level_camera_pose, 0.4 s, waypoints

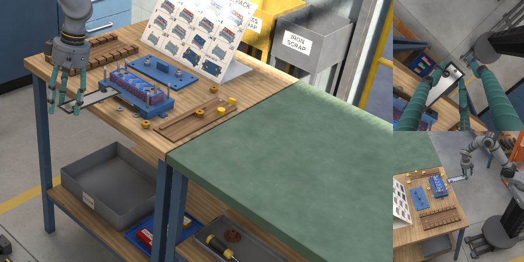R -297 869 1332, -13 98 -14, -66 -19 -72, 65. Base. Camera 1812, 6 57 82, 100 -10 0
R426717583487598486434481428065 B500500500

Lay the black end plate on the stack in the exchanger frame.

R426713583487598487433482428051
